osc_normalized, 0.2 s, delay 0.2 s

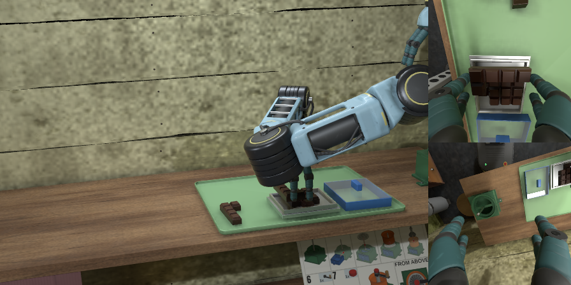R 485 50 343, 0 0 -100, 0 100 0, 112, tips 19 -66 131, 19 66 131, -19 66 131, -19 -66 131. L 344 422 59, 0 0 -100, 97 24 0, 93, tips 19 55 131, 19 -54 131, -19 -62 131, -19 62 131. Base. Camera -886 570 535, 96 3 -28, 2 -100 -4

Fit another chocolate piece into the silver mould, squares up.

[0.000, 0.000, 0.000, 0.000, 0.000, 0.000, -1.00, 0.000, 0.000, 0.000, 0.000, 0.000, 0.000, 0.000, 0.000, 0.000, 0.000, 0.000, 0.000, -0.005, 0.005, -0.039, 0.008, -0.004, 0.000, -0.40, 0.000, 0.000, 0.000, 0.000, 0.000, 0.000, 0.000, 0.000, 0.000, 0.000, 0.000, 0.000, 0.000, 0.000, 0.000]
